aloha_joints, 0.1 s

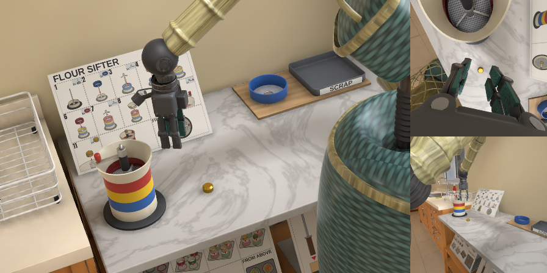R joints 139 24 34 110 -51 -54 26, 693 -130 204, 0 0 -100, 40 -92 1, 42. Torso joints 628. Camera -258 927 1208, 51 -63 -58, -82 -56 -11
[2.426, 0.422, 0.586, 1.921, -0.884, -0.941, 0.455, 0.37, 0.628]

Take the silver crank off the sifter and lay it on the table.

[2.444, 0.379, 0.588, 1.871, -0.812, -0.965, 0.560, 0.37, 0.627]
